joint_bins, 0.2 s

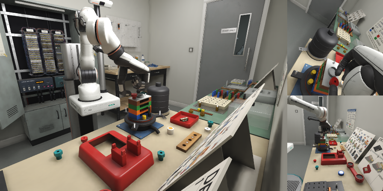R joints 13 20 88 10 96 -138, 601 13 171, 1 3 -100, 8 100 3, 15, tips 24 41 155, 24 93 156, 8 62 105, -14 57 94, -30 55 85. Torso joints 465. Base. Camera 1123 -361 361, -74 61 -29, 63 77 1

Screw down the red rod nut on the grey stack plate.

127 134 119 118 142 111 15 128 130 128 128 126 128 128 128 128 128 128 128 128 128 128 128 128 128 128
